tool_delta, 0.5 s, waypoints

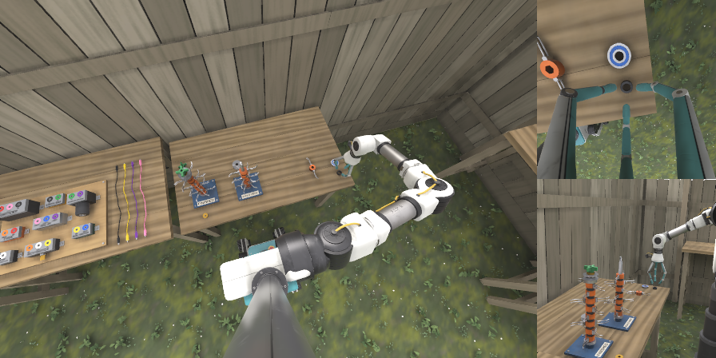R 431 1112 485, -1 100 0, 90 0 -44, 44, tips 0 -29 200, 24 14 200, -24 14 199. Base. Camera 1167, -1 93 36, 100 1 0

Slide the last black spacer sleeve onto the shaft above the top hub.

R501500532500500500501t500500500i500500500m500500500 B500500500
